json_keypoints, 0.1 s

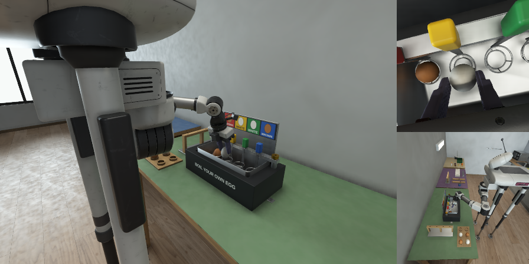R 643 88 915, 33 -1 -94, -2 -100 0, 39. Base. Camera 46 -418 1275, 62 71 -33, 76 -66 -1
{"arm": {"points": [603.5, 89.0, 1027.8, 643.8, 117.4, 914.6, 642.4, 58.8, 914.5]}, "base": [0.0, 0.0, 0.000]}

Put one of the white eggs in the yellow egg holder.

{"arm": {"points": [606.4, 88.8, 1020.8, 646.7, 115.8, 907.6, 645.4, 60.1, 907.5]}, "base": [-0.1, -0.2, 0.000]}
